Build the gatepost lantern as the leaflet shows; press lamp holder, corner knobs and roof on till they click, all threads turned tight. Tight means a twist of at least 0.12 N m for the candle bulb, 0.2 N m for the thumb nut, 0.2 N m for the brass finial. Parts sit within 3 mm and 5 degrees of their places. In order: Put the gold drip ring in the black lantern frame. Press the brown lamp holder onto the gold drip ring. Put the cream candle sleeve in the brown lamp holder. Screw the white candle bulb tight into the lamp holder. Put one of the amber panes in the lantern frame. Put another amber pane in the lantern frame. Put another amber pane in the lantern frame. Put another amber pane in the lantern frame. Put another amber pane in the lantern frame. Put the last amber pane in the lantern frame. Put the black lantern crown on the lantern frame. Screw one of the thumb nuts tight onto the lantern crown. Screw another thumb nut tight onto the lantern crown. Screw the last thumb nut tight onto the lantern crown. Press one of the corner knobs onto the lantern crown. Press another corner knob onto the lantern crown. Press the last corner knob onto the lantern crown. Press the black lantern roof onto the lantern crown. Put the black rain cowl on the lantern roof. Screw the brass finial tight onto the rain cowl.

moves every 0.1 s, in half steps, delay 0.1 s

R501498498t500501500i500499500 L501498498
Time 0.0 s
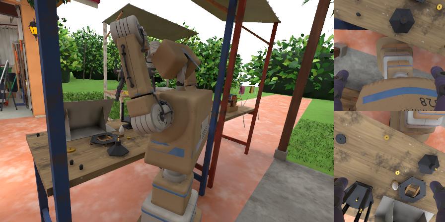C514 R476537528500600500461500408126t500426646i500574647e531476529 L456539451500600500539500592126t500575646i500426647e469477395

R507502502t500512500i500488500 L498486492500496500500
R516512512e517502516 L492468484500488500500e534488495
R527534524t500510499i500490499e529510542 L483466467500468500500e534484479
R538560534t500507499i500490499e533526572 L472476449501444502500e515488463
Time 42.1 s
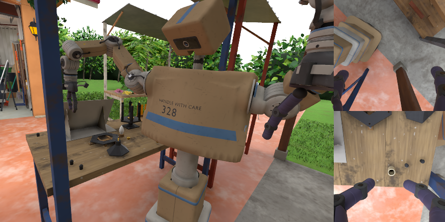C514 R381563459500600500572500430045t500469646i500530647e428477484 L559530310500600500511500401126t500575646i500426647e610463331

hold
hold
hold
hold
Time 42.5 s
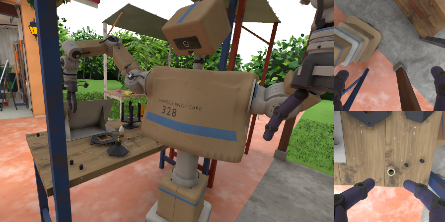C514 R381563459500600501571501430045t500469646i500530647e428477484 L559531310500600500511500401126t500575646i500426647e610463331

R509514487
R512532474
R501552463
R486568456
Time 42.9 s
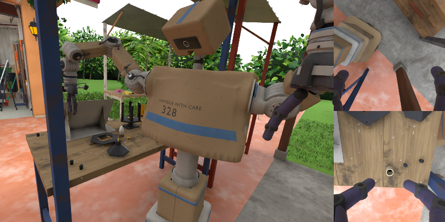C514 R382567457500600501572501430045t500469646i500530647e427479484 L559531310500600500511500401126t500575646i500426647e610463331

R471572460
R460574467
R465582478
R473592484
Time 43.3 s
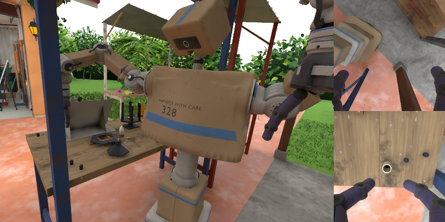C514 R376583448500600501571500430045t500469646i500530647e415490479 L559531310500600500511500401126t500575646i500426647e610463331

R483590492499498502500
R491582496
R496566499
R500554500
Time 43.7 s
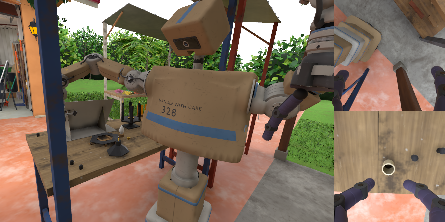C514 R372602445501600500572499431045t500469646i500530647e407504475 L559531310500600500511500401126t500575646i500426647e610463331

R502540499
R502524501
R502510501
hold
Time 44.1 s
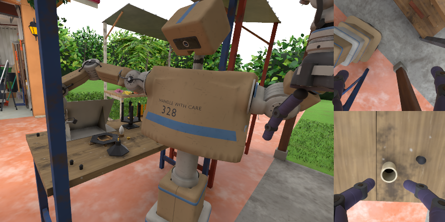C514 R371612445500600500572500431045t500469646i500530647e406510474 L559531310500600500511500401126t500575646i500426647e610463331

hold
hold
hold
R502498499
hold
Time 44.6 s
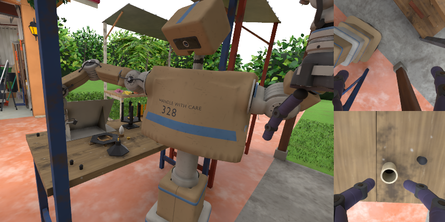C514 R371613445500600500572500431045t500469646i500530647e405510474 L559531310500600500511500401126t500575646i500426647e610463331

R504496499
hold
hold
R502496501
R503506503
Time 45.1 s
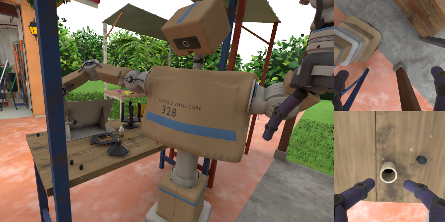C514 R371613445500600500572500431045t500469646i500530647e405511474 L559531310500600500511500401126t500575646i500426647e610463331

R504524507500502500500
R504536507
R503542503
R502536501
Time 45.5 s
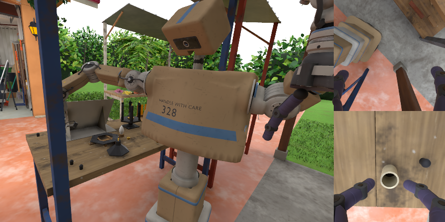C514 R371619445500600500572500430045t500469646i500530647e405516473 L559531310500600500511500401126t500575646i500426647e610463331

R502526501
R502514501
hold
hold
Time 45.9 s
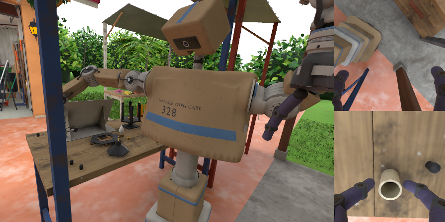C514 R371624446500600500571500430045t500469646i500530647e404519472 L559531310500600500511500401126t500575646i500426647e610463331

hold
Rt500505500i500495500
hold
Rt500505500i500495500
Rt500505500i500495500
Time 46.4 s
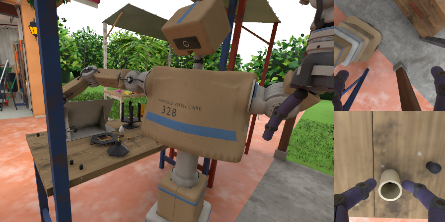C514 R371625446500600500571500430038t500473646i500527647e404519472 L559531310500600500511500401126t500575646i500426647e610463331

Rt500505500i500495500
Rt500505500i500495500
Rt500502499i500495498
Rt500506498i500489496
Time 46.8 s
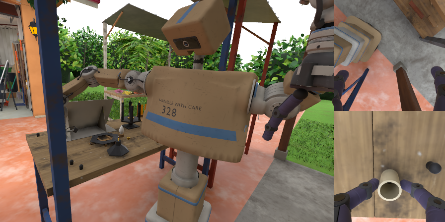C514 R371624446500600500571500430030t500477646i500524647e404519472 L559531310500600500511500401126t500575646i500426647e610463331

Rt500510496i500484494
Rt500511496i500484495
Rt500511496
R504492499
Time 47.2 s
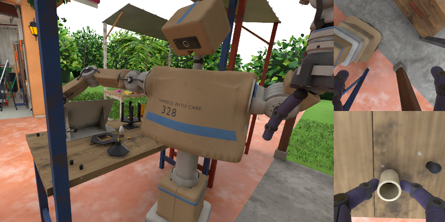C514 R371625446500600500571500430028t500477646i500522646e404519472 L559531310500600500511500401126t500575646i500426647e610463331

R504478499i500484495
R502454501
R502422501
R504392501
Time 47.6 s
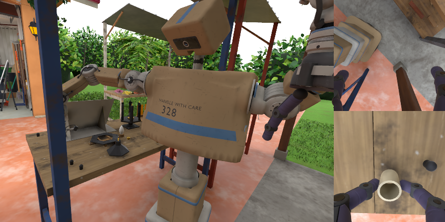C514 R371620445500600500572500430028t500478645i500522646e405515473 L559531310500600500511500401126t500575646i500426647e610463331

R502378501
R502370501
R502370501
R502368501
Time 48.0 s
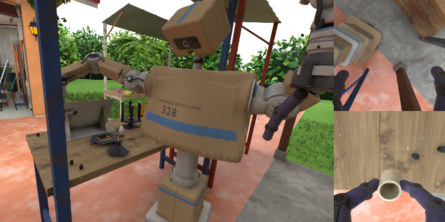C514 R371596446499600500571501430028t500478645i500522646e409499476 L559531310500600500511500401126t500575646i500426647e610463331

R503372503e529424486
R503386505e529426478
R503398505e528432474
R502416508e526442473
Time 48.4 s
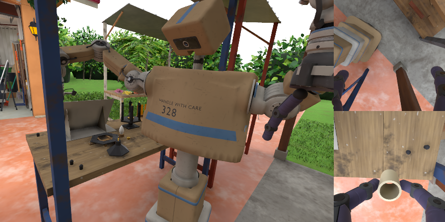C514 R371570446499600500571501430028t500478645i500522646e416483475 L559531310500600500511500401126t500575646i500426647e610463331

R501436510e521456476
R501456510
R503470510
hold
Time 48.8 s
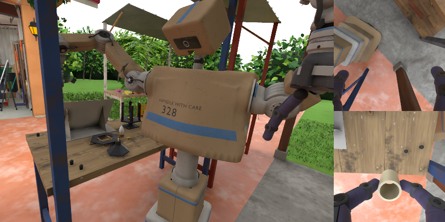C514 R371556448500600500571500430028t500478645i500522646e421473471 L559531310500600500511500401126t500575646i500426647e610463331

hold
hold
hold
hold
B495497494
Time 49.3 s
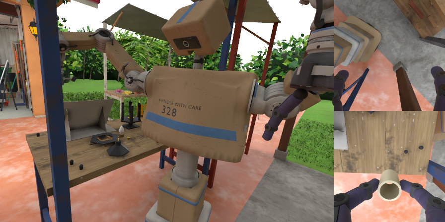C514 R371555448500600500571500430028t500478645i500522646e422473470 L559531310500600500511500401126t500575646i500426647e610463331

B487493483
B477488472
B468484462
B460481453
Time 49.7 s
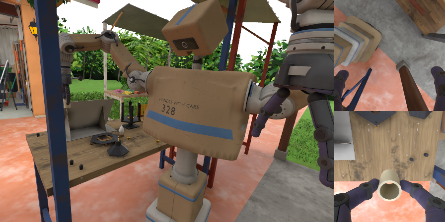C514 R374554466500600500567500426028t500478645i500522646e425473482 L553531316500600500505500400126t500575646i500426647e607463333

B454478445
B448475437
B447474436
B445474435
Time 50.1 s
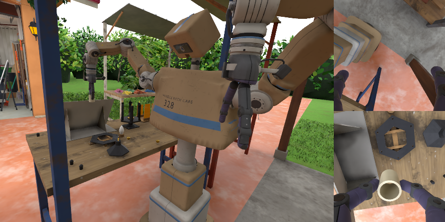C514 R387555516500600500553500415028t500478645i500522646e439473520 L538530337500600500488500401126t500575646i500426647e595462344

B446475436
B450476440
B455478445
R501496496 B460480451
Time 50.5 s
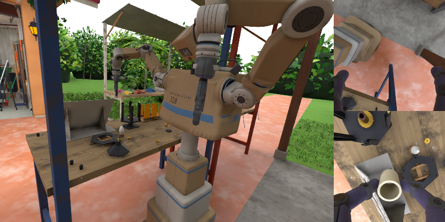C514 R411554566500600500537500407028t500478645i500522646e463473561 L527531363500600500470500405126t500575646i500426647e583463359

B469484462
B478489474
B487493485
hold
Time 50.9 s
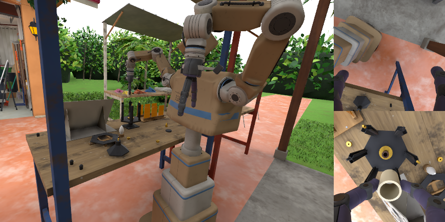C514 R429555592500600500527500404028t500478645i500522646e482473584 L523530378500600500460500408126t500575646i500426647e577463369

hold
hold
hold
hold
